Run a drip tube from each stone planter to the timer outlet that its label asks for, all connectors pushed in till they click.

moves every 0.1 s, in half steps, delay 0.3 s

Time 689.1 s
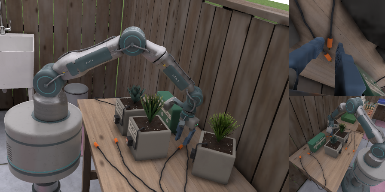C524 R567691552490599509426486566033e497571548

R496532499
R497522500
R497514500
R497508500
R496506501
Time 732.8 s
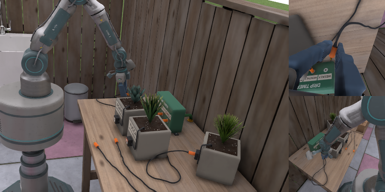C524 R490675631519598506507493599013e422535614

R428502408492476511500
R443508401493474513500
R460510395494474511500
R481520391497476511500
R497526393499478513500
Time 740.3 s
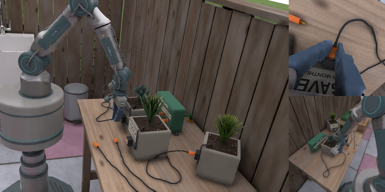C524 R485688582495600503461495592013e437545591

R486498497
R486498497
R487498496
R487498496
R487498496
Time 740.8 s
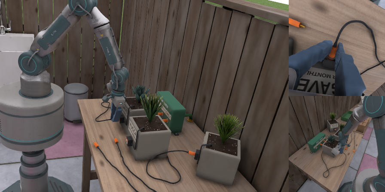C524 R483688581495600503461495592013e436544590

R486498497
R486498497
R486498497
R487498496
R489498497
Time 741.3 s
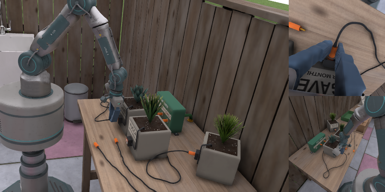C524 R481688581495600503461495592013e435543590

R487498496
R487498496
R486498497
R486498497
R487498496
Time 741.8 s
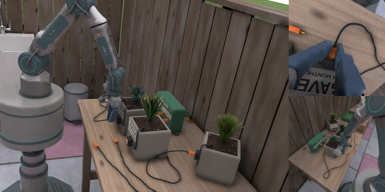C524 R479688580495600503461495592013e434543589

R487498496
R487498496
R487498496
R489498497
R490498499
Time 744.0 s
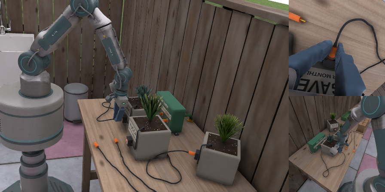C524 R487688583495600503461495592013e438545591

R487498496
R487496496
R487496496
R486498497
R486498497
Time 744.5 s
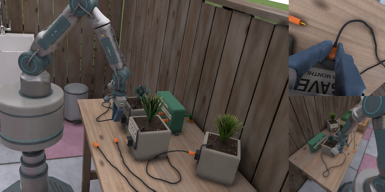C524 R484688582495600503461495592013e436544591

R486498497
R487496496
R487498496
R487498496
R486498497
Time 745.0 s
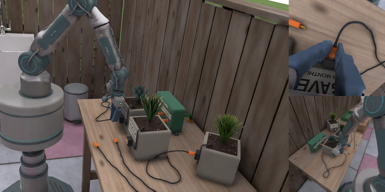C524 R482688581495600503461495592013e435544590

R486496497
R486496497
R487496496
R487498496
R487498496
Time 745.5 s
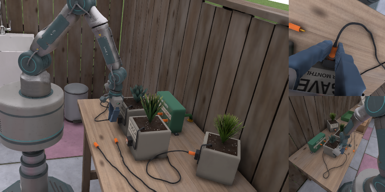C524 R480688580495600503461495592013e434543590

R487496496
R487496496
R489496497
R489496497
R487496496
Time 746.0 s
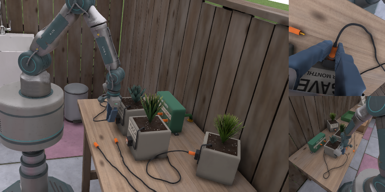C524 R478688579495600503461495592013e433542589

R487496496
hold
hold
hold
R500498503
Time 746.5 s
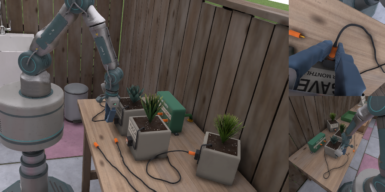C524 R476688578495600503461495592013e432542588

R510498507
R547498521
R582498534
R574498531
R533498516
R500498503
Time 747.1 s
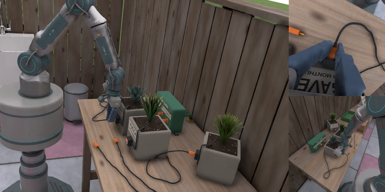C524 R486688583494600503461495592013e436544591

hold
hold
R500496500
R499498499
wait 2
R497498500
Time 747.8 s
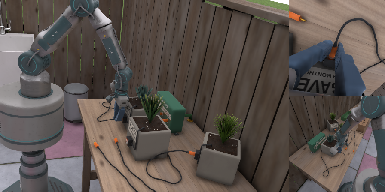C524 R487688583495600503461495592013e438545591

hold
hold
hold
R499498501500500500514
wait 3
R494490500
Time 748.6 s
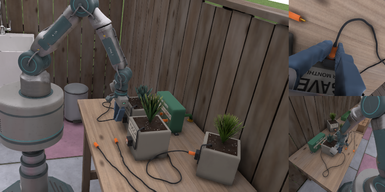C524 R487688583495600503461495592026e438545591

R489476500
R482462499
R479456493500496500500
R480456483497488497500
R482464467494470492500
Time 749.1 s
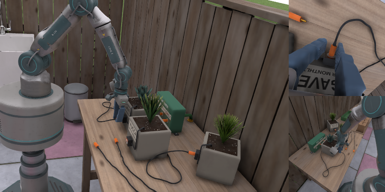C524 R486685583495600503461495592027e435543592

R482472453489454486500
R483480443487442482500
R483486438490436482503
R480490435491432486500
R479494431490432490500
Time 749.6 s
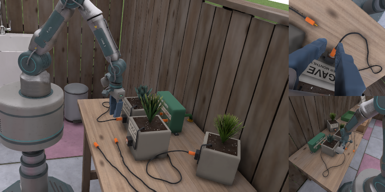C524 R482677575504600497436505576027e424536591

R476496431490430496500
R474498429492430500500
R474502429493430504500
R473508431494432508500
R473520434494432514500
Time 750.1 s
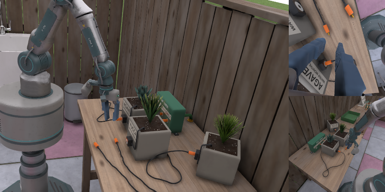C524 R476676557513599496405514526030e418535583

R472532438496434521500
R473544439496436527500
R474548443494442528500
R477544452492452525500
R483532466492466520500
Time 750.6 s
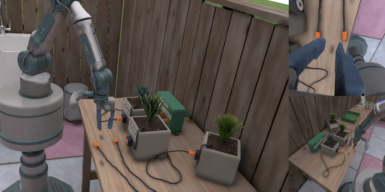C524 R470682541501600498405500468030e423540572

R491514483493482510500
R496502496
R497496500499500499500
hold
hold
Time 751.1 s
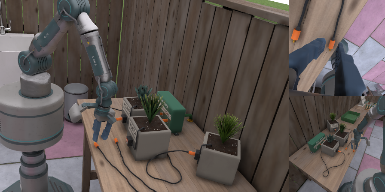C524 R467690533488599492417486445030e430547568

R496514501
R496532501
R496544501
R497542500
R497532500
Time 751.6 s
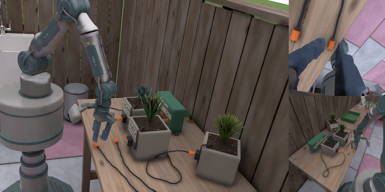C524 R467694533488599492417486446030e432548566

R496522501
R497514500
R497508500
R499502501
R497502500500502500470
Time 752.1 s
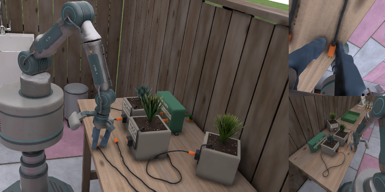C524 R466701533488599492417486446030e436553563

hold
hold
hold
hold
hold
hold
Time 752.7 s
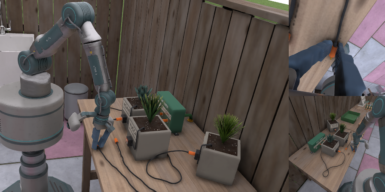C524 R467701534489599493417486446013e437554563

hold
R497476500
R500452500501502499500
R510442501503518489500
R518452501506536480500
R527462499506552475500
R530466496504558473500
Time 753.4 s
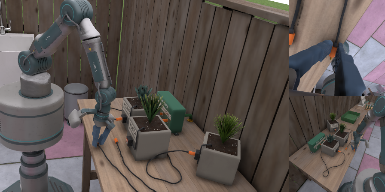C524 R468694533491599494414489449013e432549565

R530470496501562476500
R530474496499562479500
R533480496499564482500
R533486496501564484500
R531492494503564489500
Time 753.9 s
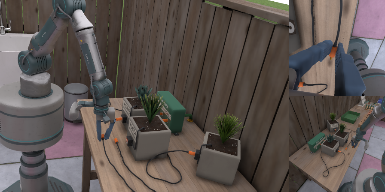C524 R476686532511599494401511503013e426544567

R530494493504564490500
R531496494507566496500
R528498497510566501500
R525502497511562508500
R523504497513560513500
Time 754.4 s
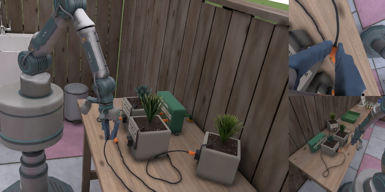C524 R484685531514599491419517556013e428544568

R518506499516554516500
R517508500516550513500
R514510500514542508500
R511510500513534507500
R506506503507520504500
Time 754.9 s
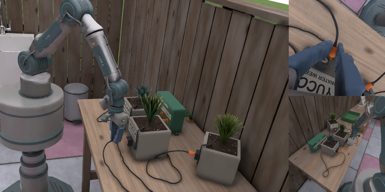C524 R490687530500600500454500589013e435551566

R501500501
hold
R497496500501500499500
hold
hold
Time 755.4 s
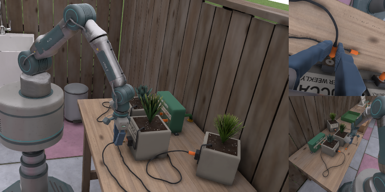C524 R492688530498600504466495594013e438555563

hold
R500498503499500501500
R503498503
R507498504
R510496504
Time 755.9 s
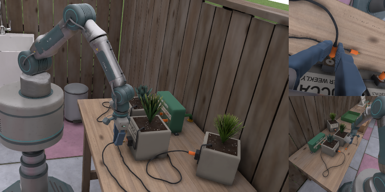C524 R492688530498600505466495594013e438555563

R511496506
R508496506
R504498504
hold
hold
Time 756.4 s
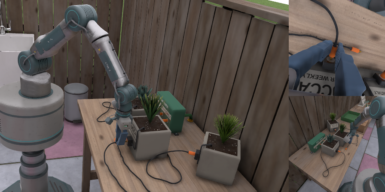C524 R494688531497600504466495594013e440556564

hold
R499496501
R506496503
R537496514
R567496524
R562496523
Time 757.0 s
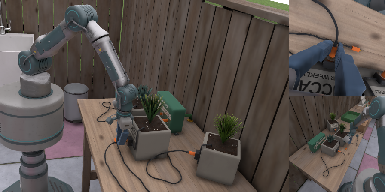C524 R495688531497600504466495594013e440556564

hold
hold
hold
hold
hold
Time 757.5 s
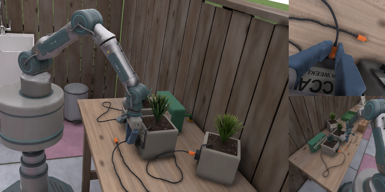C524 R505688535497600504466495594013e445560566

hold
R497496500
hold
hold
R497496500500500500514
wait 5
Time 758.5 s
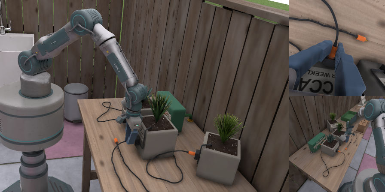C524 R505688535497600504466495594026e445560566

R493488499
R486474500
R480462500
R477456497
R479460499496490496500
R482468504490472493500
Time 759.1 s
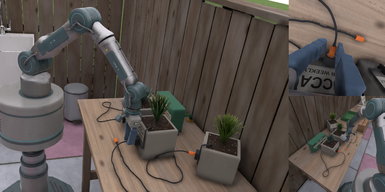C524 R503685535497600504466495594027e442557567

R482480513486458489500
R482484516483448483500
R480490517483444480503
R479496518482440479500
R479504521486438483500
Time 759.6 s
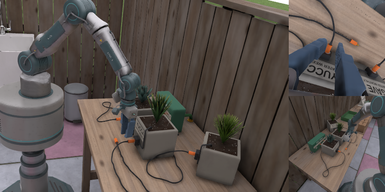C524 R499678536505600496443506582027e435548572

R475512525490436493500
R473516524496438504500
R475520523500440514500
R477520520503444523500
R482522518504446527500
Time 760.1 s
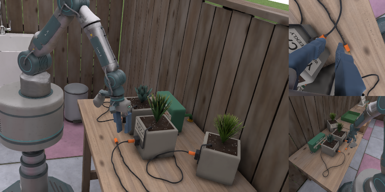C524 R493680542518598493408519535030e429543575

R482522516504448530500
R482522513501448530500
R484520510499452527500
R487518507497460523500
R490512504497472514500
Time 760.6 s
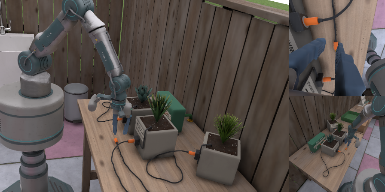C524 R489686546498600499400497493030e436548574

R493504501499486507500
R496498501
hold
hold
R500516500
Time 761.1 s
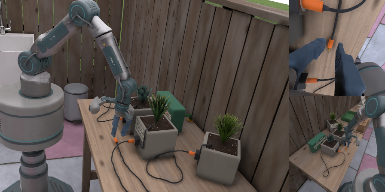C524 R488689547486599496405486472030e441552574

R500534500500502500500
R500544500
R500540500
R499532501
R496522501
R497512500
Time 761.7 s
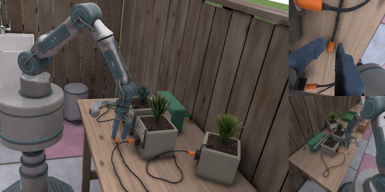C524 R488697547486599496405485473030e445557573

R497508500
hold
hold
hold
R497500500500500500470
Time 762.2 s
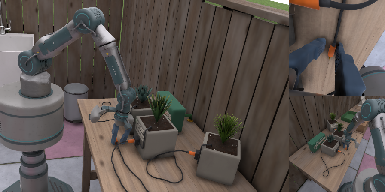C524 R488701547486599496405486473030e447559572

hold
hold
hold
hold
hold
hold
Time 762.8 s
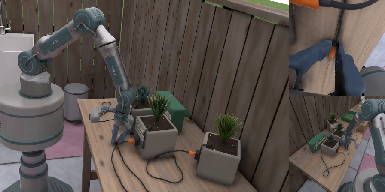C524 R488701547486599496405486473013e447559572

hold
R499470501
R500442506500502497500
R490422527501510490500
R476424552504520482500
R469428574504528476500
R470434583503530475500
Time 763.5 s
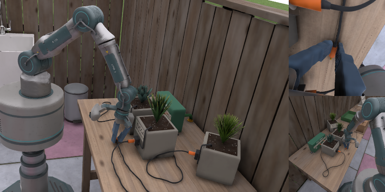C524 R488694547487599496404487474013e442553574

R469448593503532477500
R469460602503532480500
R470472609504534484500
R470480615506534489500
R472488616507532493500
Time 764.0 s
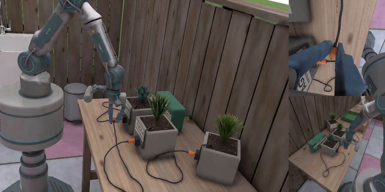C524 R482679567507600498400507499013e423536588

R476492617508530497500
R483494619510532499500
R495496619511532500500
R520496613513532499500
R548498605511530497500
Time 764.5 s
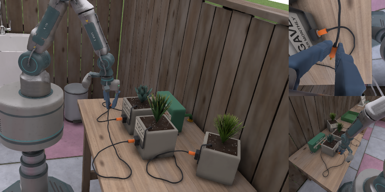C524 R475675599515599499406515530013e415531601

R575498592510530496500
R591500579508528494500
R601500566507528496500
R606502558506528497500
R608504551504532501500
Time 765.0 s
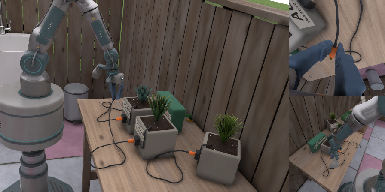C524 R486675622517598502417513553013e422535611

R606508544501534504500
R599512531499534510500
R592518518499534513500
R574522503501532513500
R555524490501528510500
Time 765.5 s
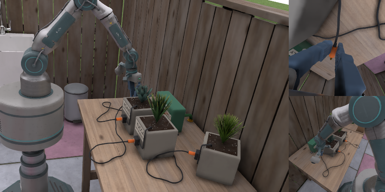C524 R513677634516599500434510574013e439547619

R537522480500522508500
R525520477501518507500
R520520475503516506500
R517520472501514504500
R514520472501514504500
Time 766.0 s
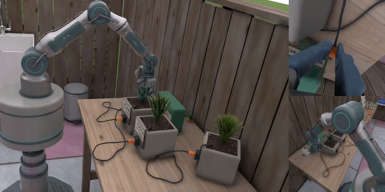C524 R529683633504600498454504588013e453561619

R510518473501514504500
R504510482500510503500
R501502493
hold
hold
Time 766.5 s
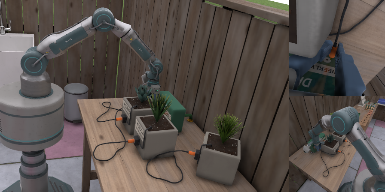C524 R533688626499600500465500594013e458566615

R499498501500502500500
R501498501501504501500
R506498503
R510496504
R511496506
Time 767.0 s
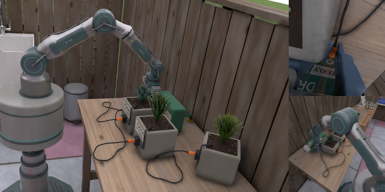C524 R533689626499600499467500594013e458567615

R511496506
hold
R506498503
hold
hold
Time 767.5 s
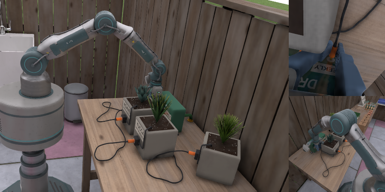C524 R536688627498600500468500595013e460569616

hold
R514498506
R527496513
R525496511
hold
R518496507
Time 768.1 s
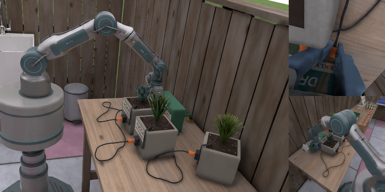C524 R538688627497600500468500595013e461571616

hold
hold
R507496504
R497496500501500499500
R494496500
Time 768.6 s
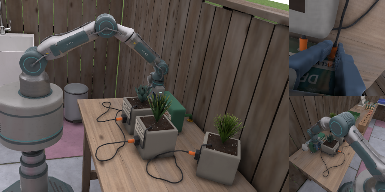C524 R538688627497600499468500595013e462573616

hold
hold
R494496500499500501514
hold
R497496500500500500500
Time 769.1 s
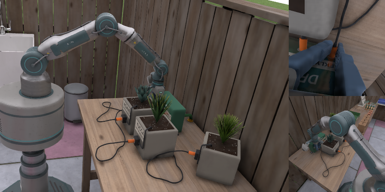C524 R538688627497600500468499595013e461571616

R497496500
R497494500
R494482503
R490466504
R487454504501500499500
